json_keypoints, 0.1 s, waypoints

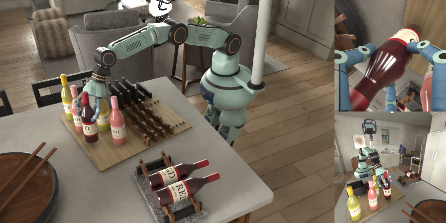R 797 186 168, 48 23 -85, -87 26 -42, 57, tips 0 -34 146, 34 19 146, -31 20 146. Base. Camera 926 1261 954, -33 -73 -60, -90 43 -2
{"arm": {"points": [739.7, 157.9, 269.5, 830.5, 176.1, 183.9, 763.4, 196.0, 151.7], "thumb": [0.0, -34.1, 145.8], "index": [33.6, 18.7, 146.1], "middle": [-31.4, 19.5, 146.3]}, "base": [0.0, 0.0, 0.000]}

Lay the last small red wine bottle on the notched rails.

{"arm": {"points": [712.8, 181.3, 330.2, 808.2, 184.6, 251.2, 761.4, 211.0, 220.1], "thumb": [0.0, -3.9, 131.8], "index": [-6.0, -3.1, 123.7], "middle": [6.9, -4.5, 122.7]}, "base": [-0.1, 0.7, 0.000]}
